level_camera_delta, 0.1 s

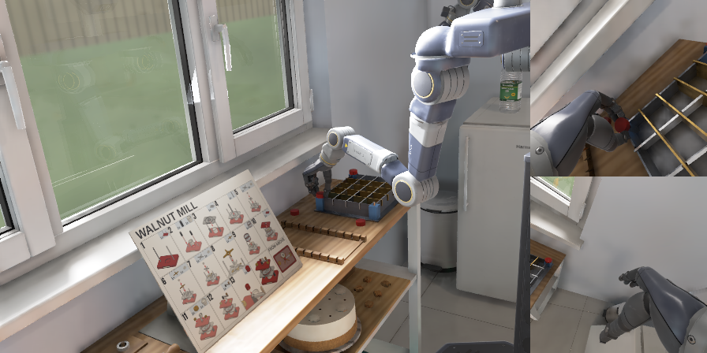R 580 284 1881, 0 100 0, -65 0 76, 96, tips 15 -12 123, 21 106 124, 4 106 125, -13 107 122, -28 104 102. L 118 642 1622, 0 100 0, 71 0 -70, 23, tips 15 -27 124, 23 -65 125, 7 -64 125, -10 -40 60, -21 -40 54. Base. Camera 706, -3 33 94, 99 10 0

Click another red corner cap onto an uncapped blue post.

R500500500 L499498500500500500485t500486496i499506498m500506498r500499497l500499498 B500500500
